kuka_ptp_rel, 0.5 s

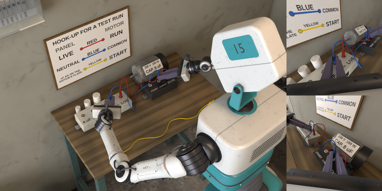R joints 64 44 -88 79 -91 10 -15, 671 -142 86, 67 56 -49, 64 -77 0, 11. L joints 41 28 -41 62 -85 29 -57, 711 143 77, 69 -61 -39, -66 -75 -1, 11. Torso joints 395. Camera -443 808 1545, 54 -40 -74, -62 -79 -2

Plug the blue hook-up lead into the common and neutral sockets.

R: PTP_REL {A1 -0.15, A2 0.10, A3 -0.11, A4 0.18, A5 -0.50, A6 -0.24, A7 0.44}
R: GRIP(0.2)
L: PTP_REL {A1 -0.02, A2 0.04, A3 -0.01, A4 0.09, A5 -0.03, A6 -0.02, A7 0.07}
L: GRIP(0.0)
